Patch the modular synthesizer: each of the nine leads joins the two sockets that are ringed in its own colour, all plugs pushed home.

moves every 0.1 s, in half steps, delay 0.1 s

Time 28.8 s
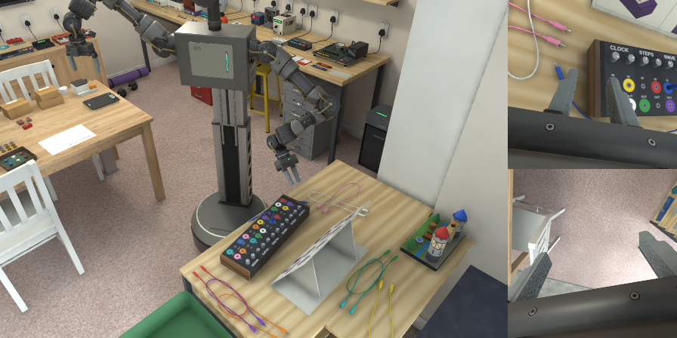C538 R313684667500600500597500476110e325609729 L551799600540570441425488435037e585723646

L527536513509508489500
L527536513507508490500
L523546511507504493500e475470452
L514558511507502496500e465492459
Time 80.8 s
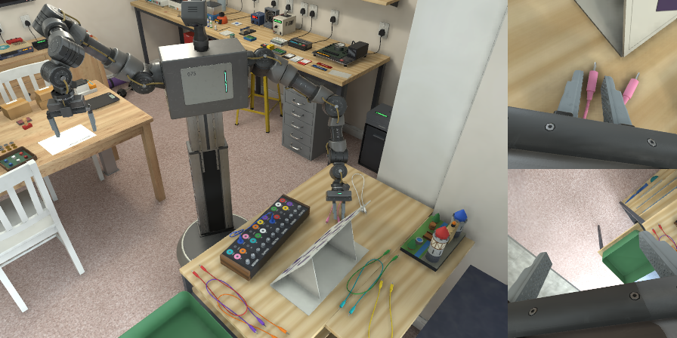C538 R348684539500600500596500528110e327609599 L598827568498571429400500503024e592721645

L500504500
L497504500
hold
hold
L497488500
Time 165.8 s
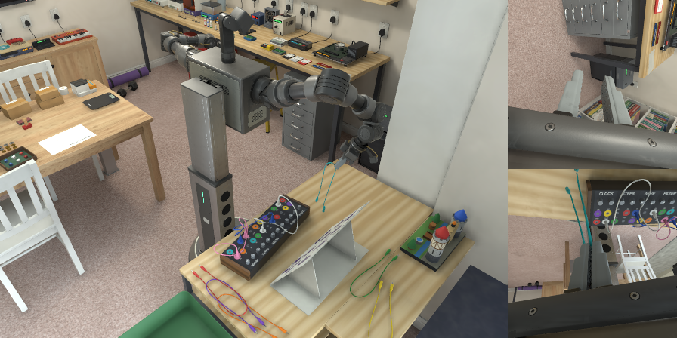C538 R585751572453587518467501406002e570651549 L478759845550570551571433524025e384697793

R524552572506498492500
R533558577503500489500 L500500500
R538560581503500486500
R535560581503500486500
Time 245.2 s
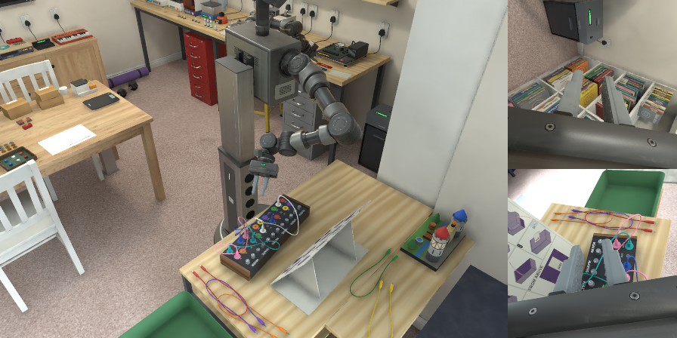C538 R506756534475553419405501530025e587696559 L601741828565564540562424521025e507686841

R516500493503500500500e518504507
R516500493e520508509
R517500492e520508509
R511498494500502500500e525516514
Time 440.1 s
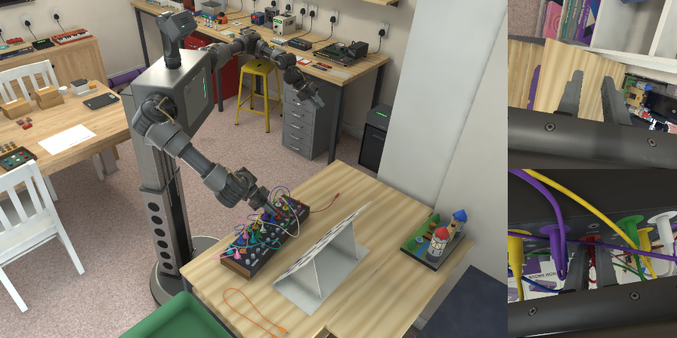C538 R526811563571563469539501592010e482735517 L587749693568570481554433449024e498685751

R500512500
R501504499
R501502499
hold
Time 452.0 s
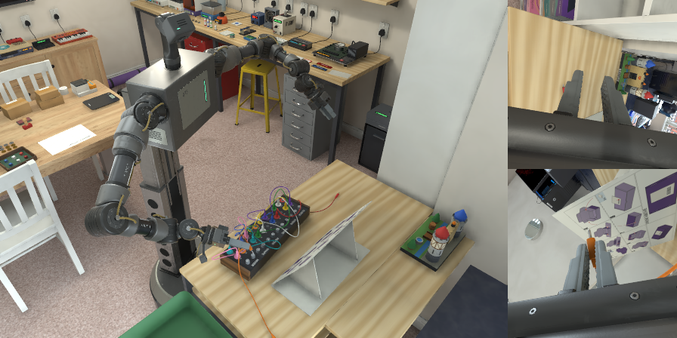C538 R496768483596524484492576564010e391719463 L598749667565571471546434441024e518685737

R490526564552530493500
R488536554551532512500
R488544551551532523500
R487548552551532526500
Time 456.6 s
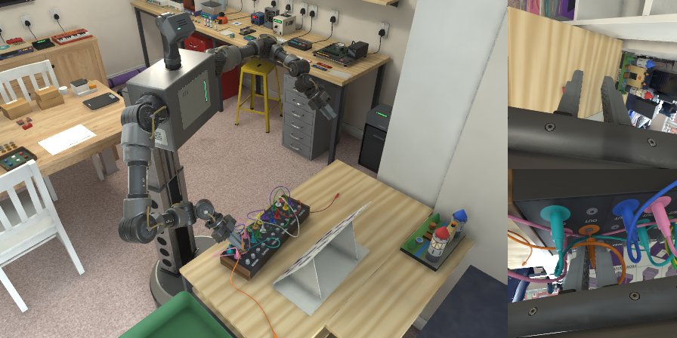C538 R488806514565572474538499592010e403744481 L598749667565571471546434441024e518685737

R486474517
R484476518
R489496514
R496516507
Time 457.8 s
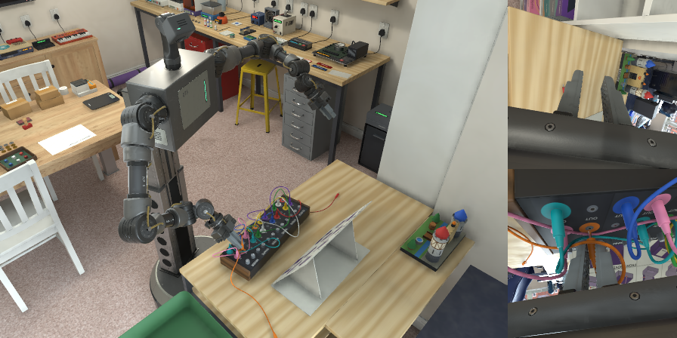C538 R488807514565572474538499592010e403744480 L598749667565571471546434441024e518685737

R500510500
R500508500
R500506500
hold
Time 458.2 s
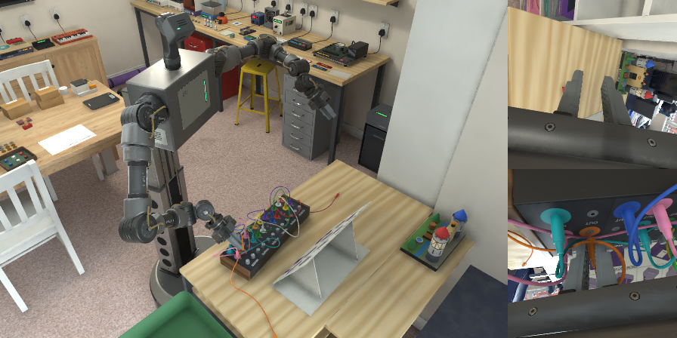C538 R488809514565571474538499592010e403744481 L598749667565571471546433441024e518685737

hold
R500512500
R500520500
R500522500
R497524500
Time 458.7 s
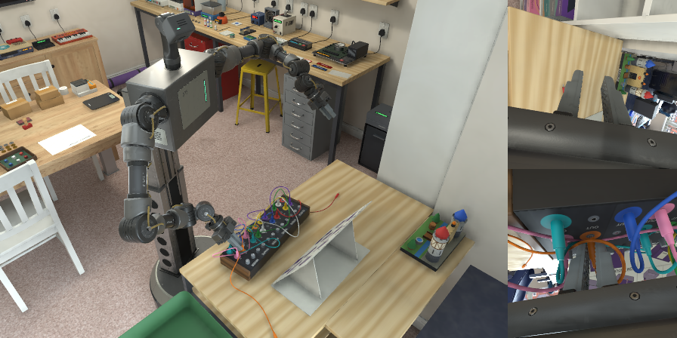C538 R488810514566571474538499592010e403745481 L598749667565570471546433441024e518685737

R499524501
R497524500
hold
R497522500
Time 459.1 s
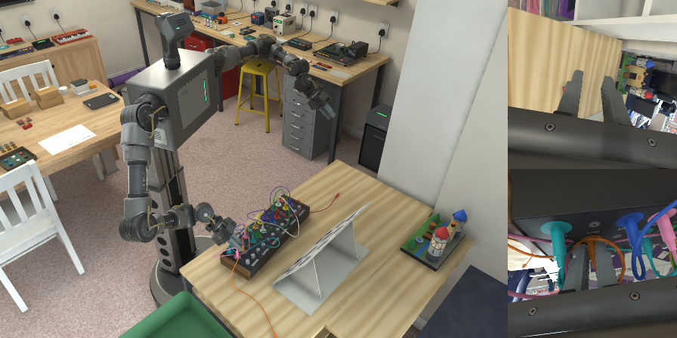C538 R489811514567570473538499592010e403745482 L597749667565570471546433441024e518685737

R497512500
R497504500
R497502500
hold
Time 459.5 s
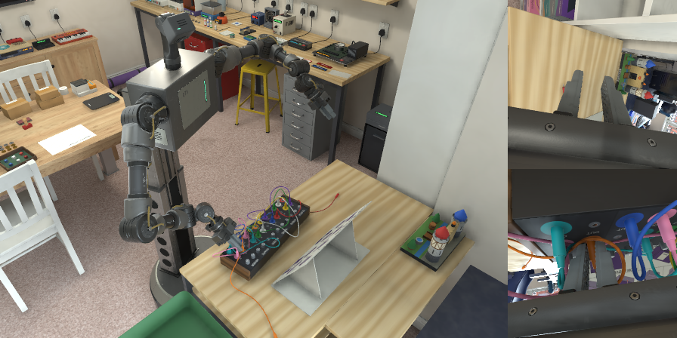C538 R489811514565571474538499592010e403745482 L598749667565571471546434441024e518685737

hold
hold
hold
R497502500501500501515
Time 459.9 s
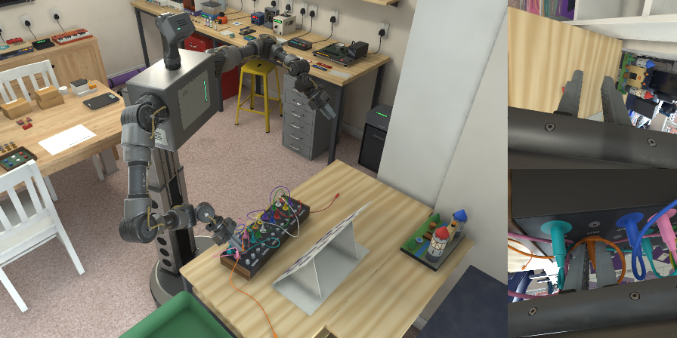C538 R489811514565571474538499592010e403745481 L598749667565571471546434441024e518685737

hold
hold
hold
hold
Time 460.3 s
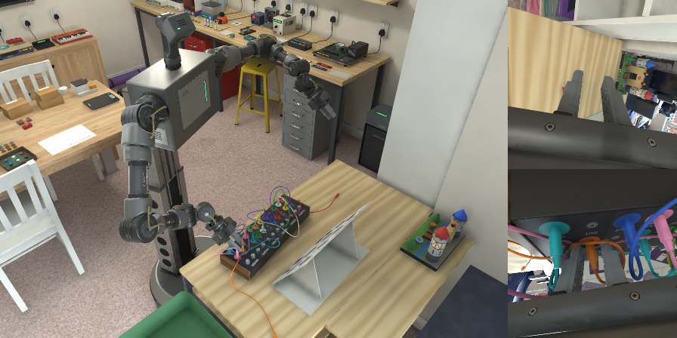C538 R489811515565571475538498593023e403745481 L598749667565571471546434441024e518685737

hold
R489490500
R476478504
R460460511
R453446515497498500500
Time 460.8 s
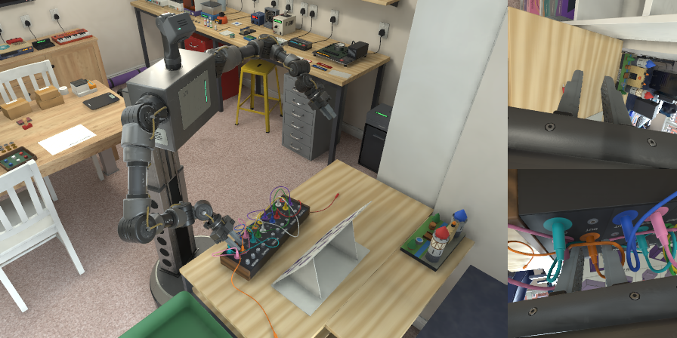C538 R485807516565572475538498593024e400745481 L598749667564571471546434441024e518685737

R459438510489492497500
R476436498479484493500
R507442479466474488500e472502505
R531450463455468486500e485486487
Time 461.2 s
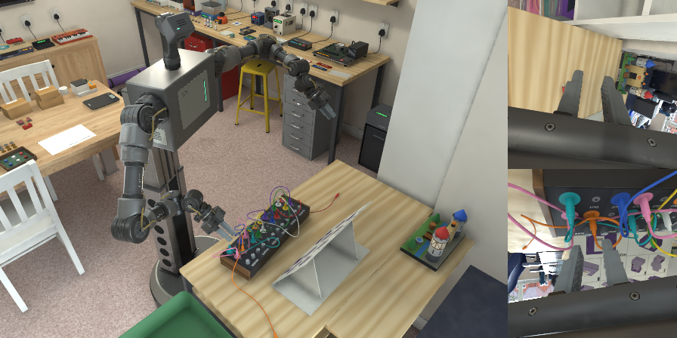C538 R480794516571565473527510596025e394746483 L598749667565570471546433441024e518685737

R543454461449464486500e497476475
R541454465449462488500
R537456469448462490500
R531460472446464491500
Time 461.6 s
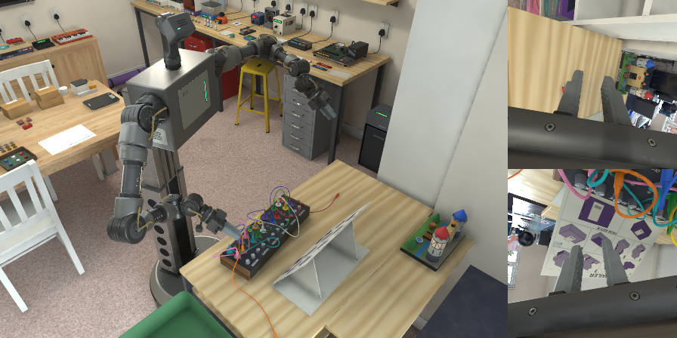C538 R488785508583548473504543590025e394740478 L598749667565571471546434441024e518685737

R530464473446464494500
R527470476446466497505
R526476475445468501500
R523484475443468502500
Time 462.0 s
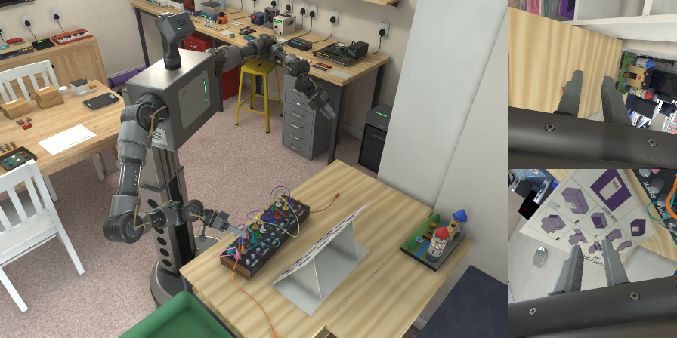C538 R495778502591536479483578560030e395734472 L598749667565571471546434441024e518685737

R519492470445470507500e510464473
R516500468443474511500
R516510462443476514500
R513520456443478519500
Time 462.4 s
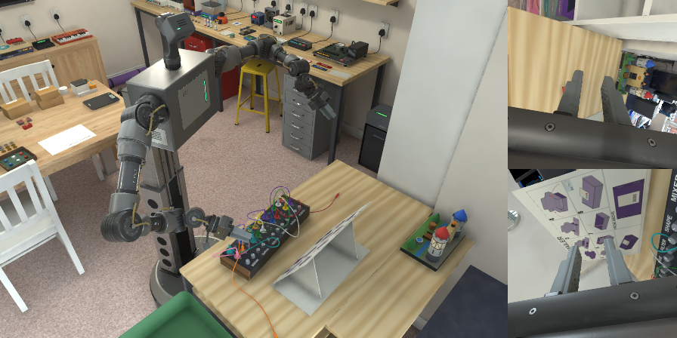C538 R498779496592535482470592524030e396727467 L598749667565571471546434441024e518685737

R512530446445482524500
R510538439446484528500
R509546429446488534500
R508550419446494536500e528482489
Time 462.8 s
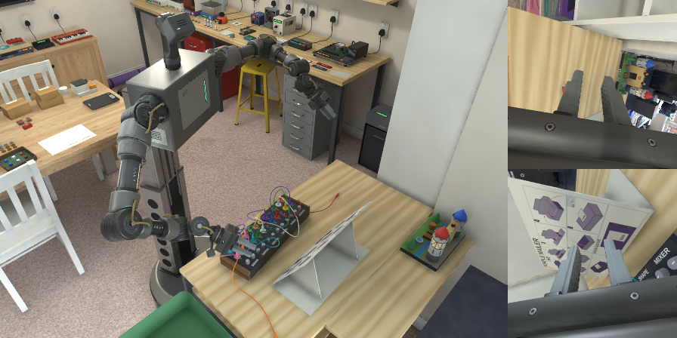C538 R501786483587544477451586482030e399723464 L598749667565571471546434441024e518685737

R508552411449498539500e537486492
R509552401450500541500e540490495
R511552394452502542500
R515548387452504542500
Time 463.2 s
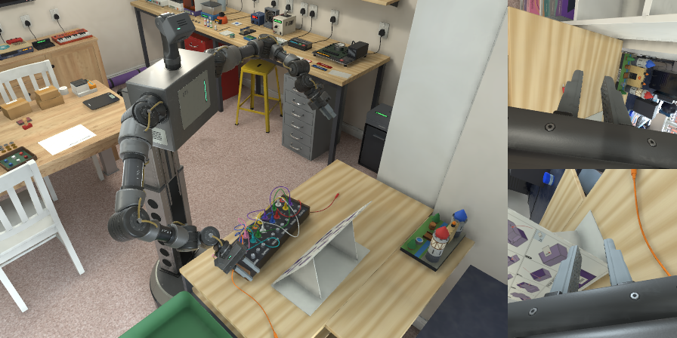C538 R503799460570556456429552453030e407721463 L598749667565571471546434441024e518685737

R523544384454502542500
R533542383459500544500
R537540396467498541500
R537538415479494538500
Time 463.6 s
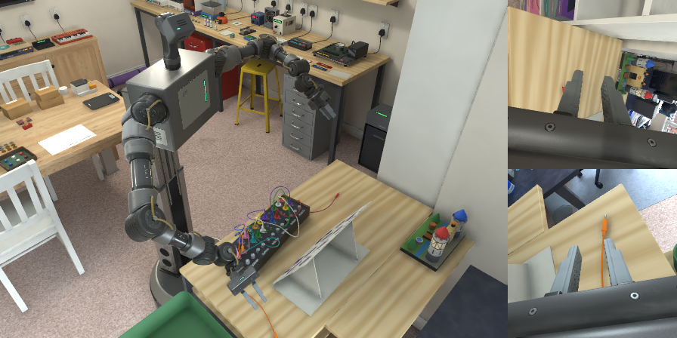C538 R510808437553560440420514442030e421723466 L598749667565571471546434441024e518685737

R534540441490490532500
R530540462501490527500
R520534480508492520500
R510524493508494514500
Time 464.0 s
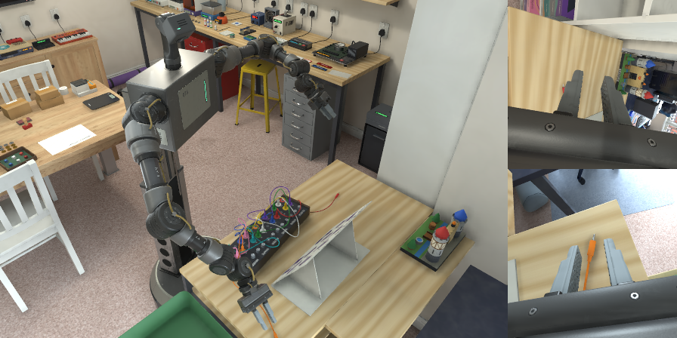C538 R516815429546569444422501437030e433725471 L598749667565571471546434441024e518685737

R504514499
hold
hold
R499500501
hold
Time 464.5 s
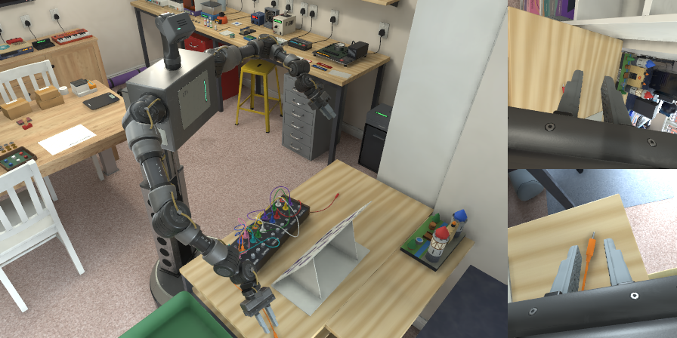C538 R516816429545571445423500436030e435725472 L598749667565571471546434441024e518685737

R503504500
R509512497500498500500
R514522494
R518530493
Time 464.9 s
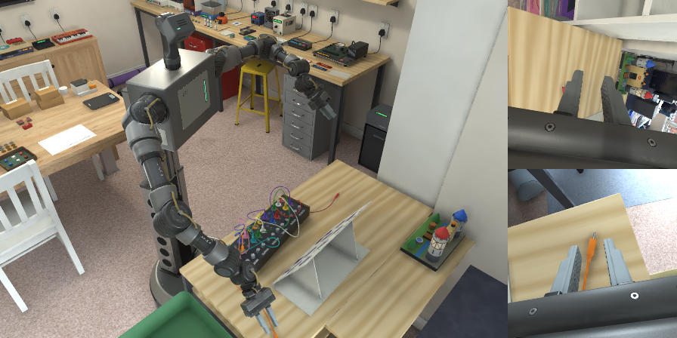C538 R517818429546571446423500436030e438727475 L598749667565571471546434441024e518685737

R517532494
R511530497
R506524497500498500500
R501520499
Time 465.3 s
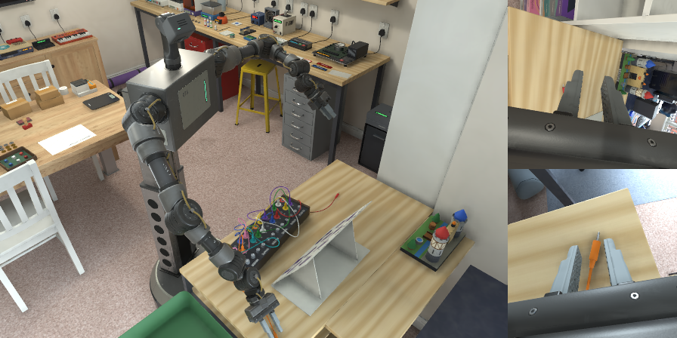C538 R520825428546571446424500435030e445732483 L598749667565571471546434441024e518685737

R499514499500500500470
hold
hold
hold
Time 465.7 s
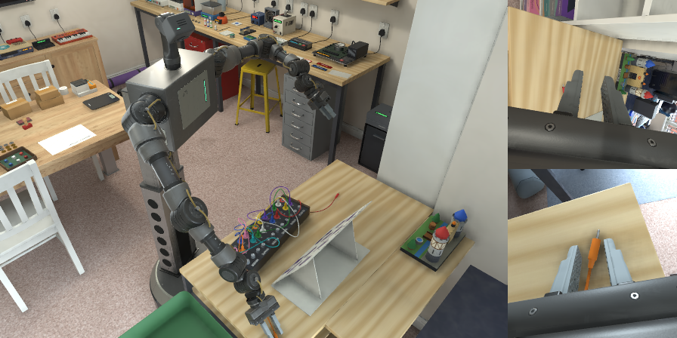C538 R520826428546571446424500435019e447734486 L598749667565571471546433441024e518685737

hold
hold
hold
hold
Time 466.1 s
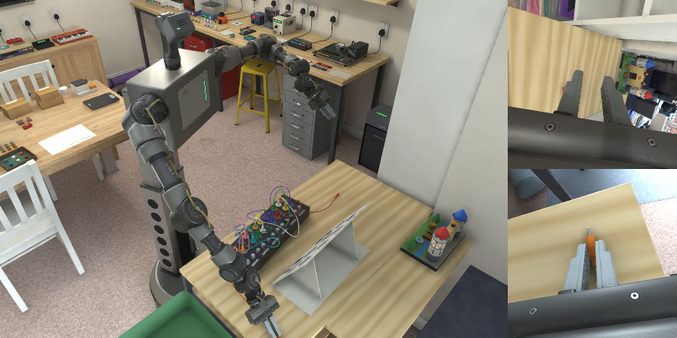C538 R520826428546571446424500435010e447734486 L598749667565571471546433441024e518685737

R497492506503500500500
R494478514506502497500
R490456518507502496500
R487444527510504493500
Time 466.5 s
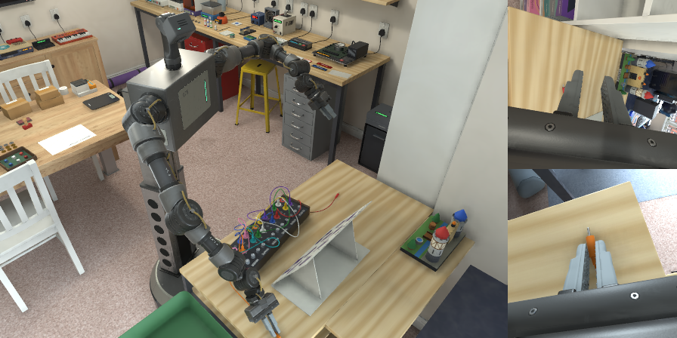C538 R519822430546572448423503436010e440730478 L598749667565571471546434441024e518685737

R483438531516506490500
R481440532521510485500
R481444532530518479500
R481450532540524475500e441470466
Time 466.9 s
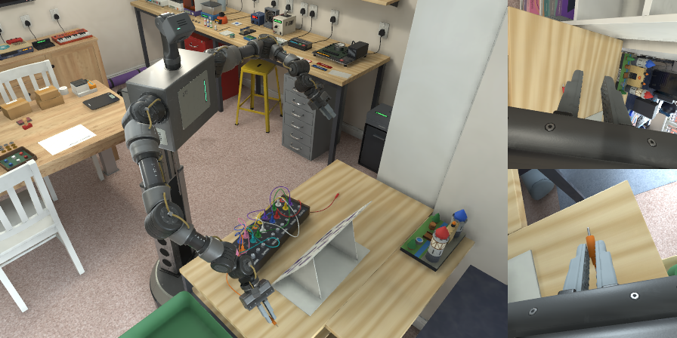C538 R515809438551574456419524447010e427722467 L598749667565571471546434441024e518685737

R477448534547528471500
R476446535550530468500
R474446537550532468500
R477444537550530468500
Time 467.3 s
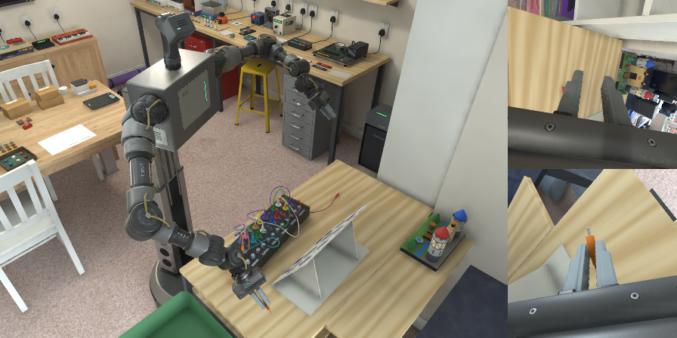C538 R510799444558575469419552474010e413717462 L598749667565571471546434441024e518685737

R479446538550530468500
R480446539551530466500
R486448542550530468500
R488446545548530466500
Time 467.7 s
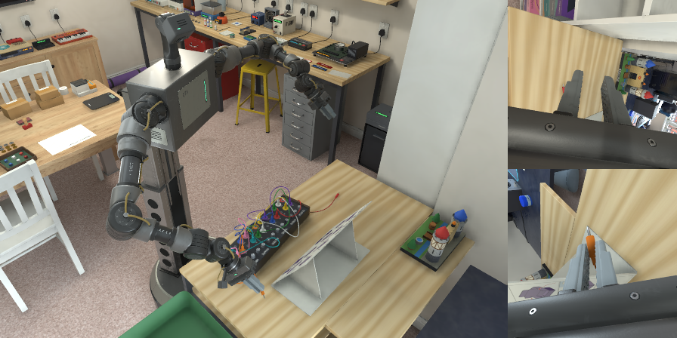C538 R506788453570569481432572514010e400713459 L598749667565571471546434441024e518685737

R494438562547524462500
R498428581546516458500
R509424600543510455500e465504507
R519426613540508452500e480524514
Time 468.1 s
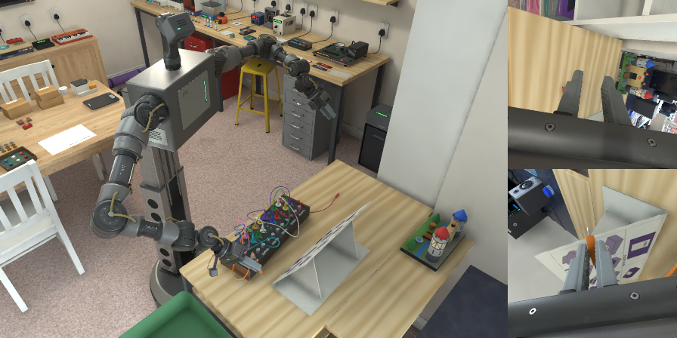C538 R506773469585552491458577548010e390712460 L598749667565571471546433441024e518685737

R525434622540506452500
R522448625541508454500
R516468622550516468500
R511488616555522485500
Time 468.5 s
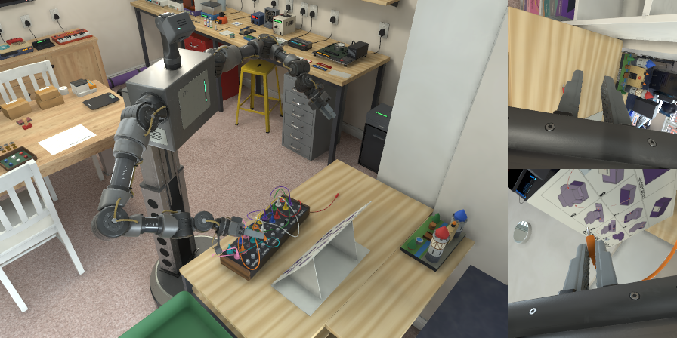C538 R510762494596526496485566573010e390726467 L598749667565571471546434441024e518685737

R505506616559522495500
R499518616561522496500e522598579
R494528616559522500500
R488538613555522507500
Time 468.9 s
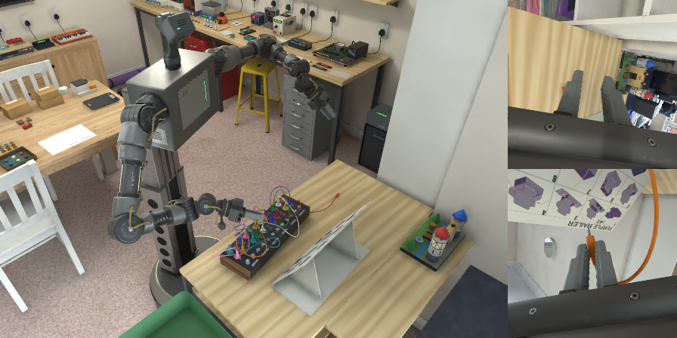C538 R510766521595528491502524597010e394746483 L598749667565571471546434441024e518685737

R475552609544520527500
R462564607532516547500
R457570599526512555500
R457572587524510550500e520556626
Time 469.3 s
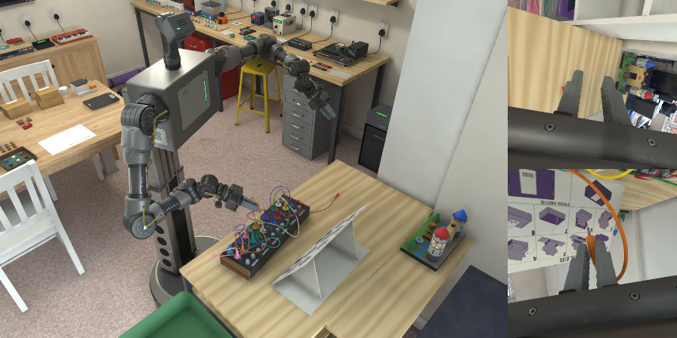C538 R502780542581558491510502599010e397763508 L598749667565571471546434441024e518685737

R464570566518506538500e514534588
R477568539511504526500
R489568517
R496568504501500504500
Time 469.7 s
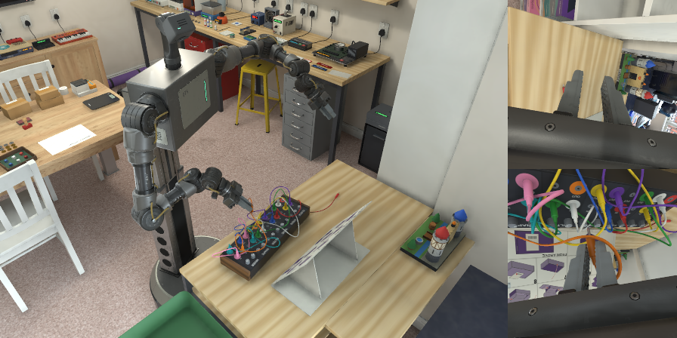C538 R498792550570571493513497599010e398767519 L598749667565571471546433441024e518685737

R507556496
R518542490
R521528487
R518518490
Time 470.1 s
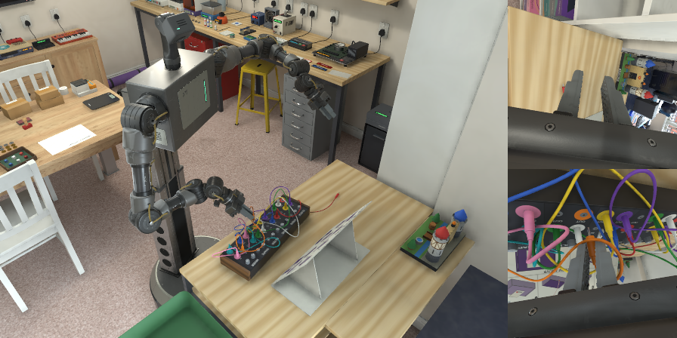C538 R501802548570571493513497599010e398765514 L598749667565571471546434441024e518685737

R509510494
hold
hold
R500498500
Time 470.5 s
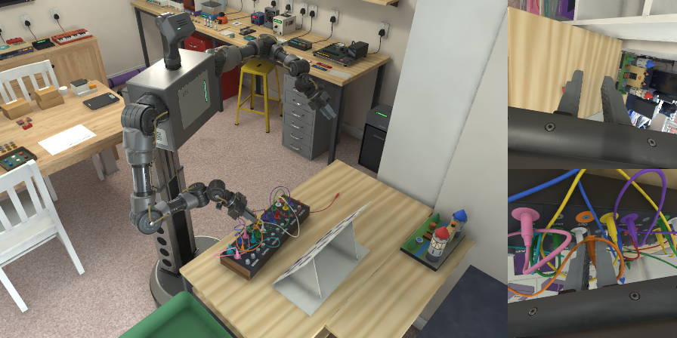C538 R502803548570571493512497599010e398765513 L598749667565571471546434441024e518685737

hold
hold
R500508500
R499514499501500499500
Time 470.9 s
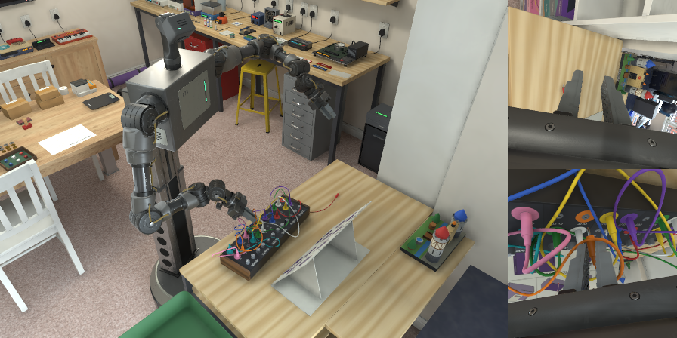C538 R502804548570571493512497599010e398765513 L598749667565571471546434441024e518685737

R497516500
R499514499
R500512500
R500510500
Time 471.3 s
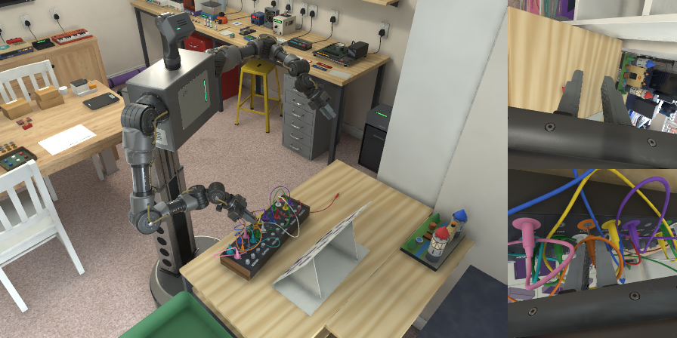C538 R502807548571570494513496599010e398765513 L598749667565571471546434441024e518685737

R499510501
R500508500
hold
hold
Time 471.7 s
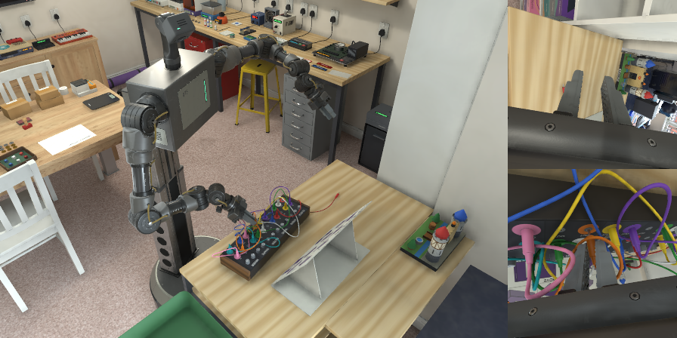C538 R502808548571570494512496599010e397765513 L598749667565571471546433441024e518685737

hold
R500512500
R499520499
R497524500
R497524500
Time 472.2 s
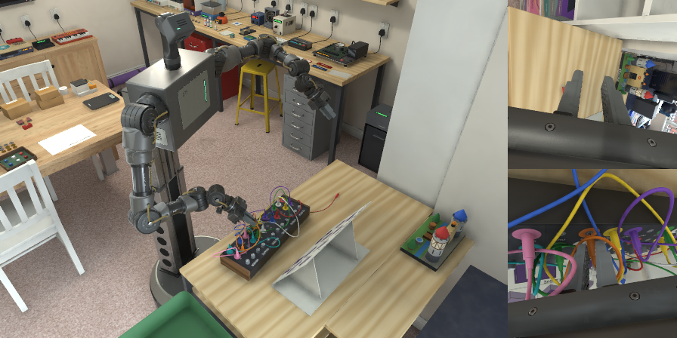C538 R502809548572569494512496599010e397765514 L598749667565571471546433441024e518685737

R499528501
R500526500e509500497
R500522500
R499520499
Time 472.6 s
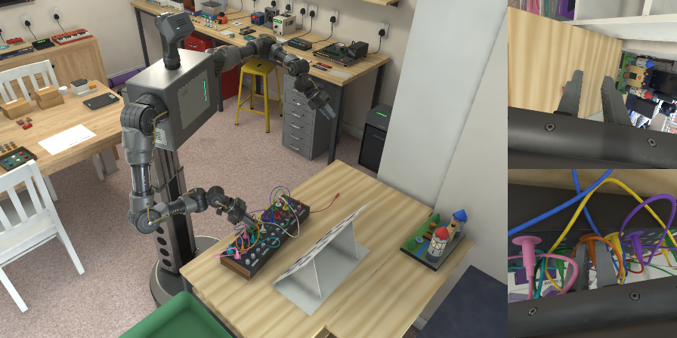C538 R502811548573569493513496599010e397765513 L597749667565570471546433441024e518685737

R499510499
R499502499
R499500499
hold
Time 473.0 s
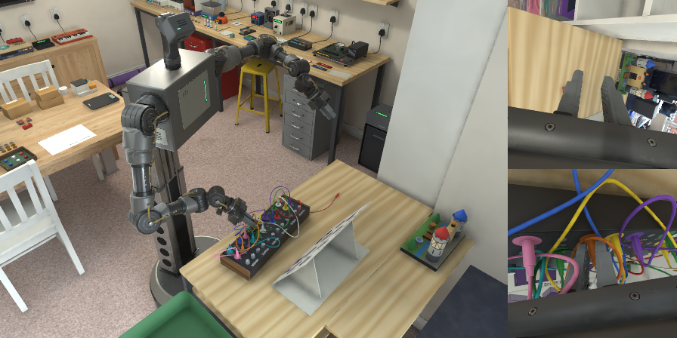C538 R502811548571570494512496599010e398765513 L598749667565571471546434441024e518685737

hold
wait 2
R499500499500500500515
hold
hold
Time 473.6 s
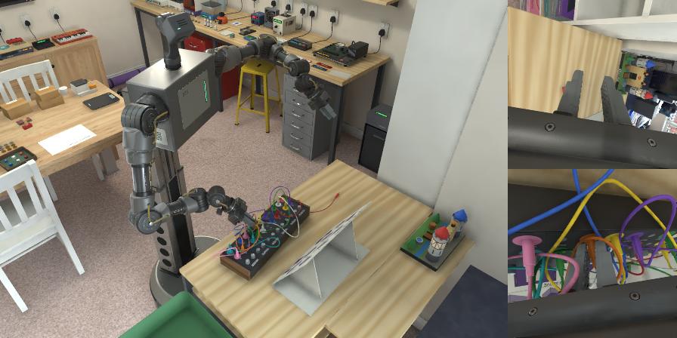C538 R502811548571570494512496599012e398765513 L598749667565571471546434441024e518685737

hold
hold
hold
R500500503
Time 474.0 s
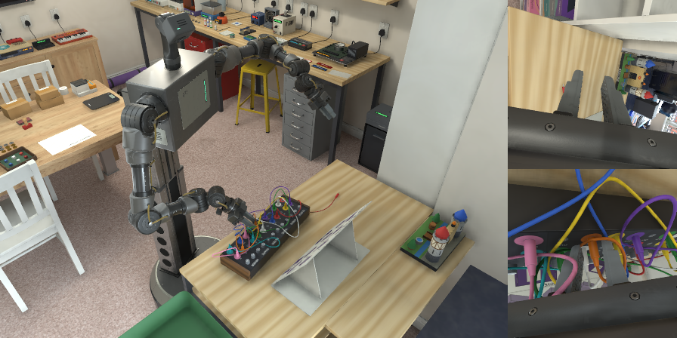C538 R502811548571570494512496599025e397765513 L598749667565571471546434441024e518685737

hold
hold
hold
hold
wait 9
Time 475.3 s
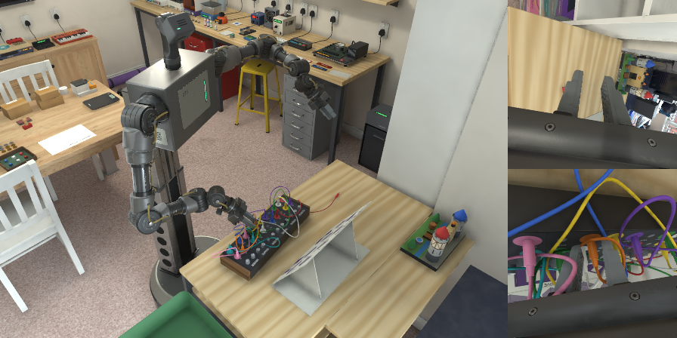C538 R502811548571570494512496599025e398765513 L598749667565571471546434441024e518685737

hold
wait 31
R489488500 L501512493500500500513
R476476501 L506526486501500499500
R460460503 L517540469504502496500
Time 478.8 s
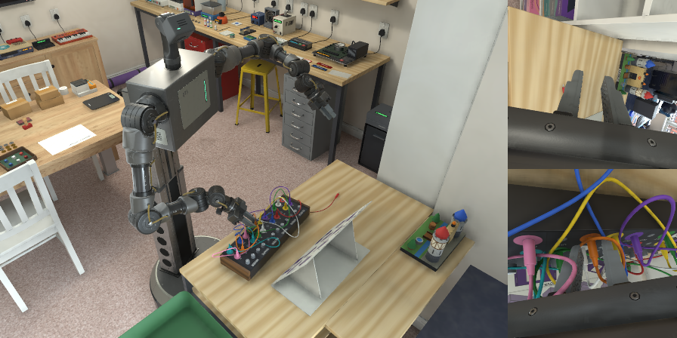C538 R500809548571570494512496599025e396764513 L598751666565571471546434441030e519686736

R448444504 L533544454509504492500
R443422502497498500500 L551548435516506487500
R452406500493490496500 L566548421521506485500
R500402497483474489500e503498492 L569550410526506483500
